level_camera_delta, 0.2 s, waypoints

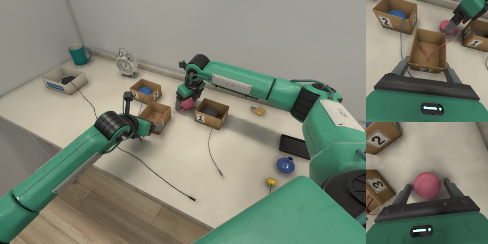R 15 554 652, -18 96 21, 76 0 65, 90. L -129 527 508, 31 64 70, 91 0 -41, 88. Camera 1351, 0 72 70, 100 0 0

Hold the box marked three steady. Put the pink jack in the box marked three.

R500499500500500500468 L500500500500500500495
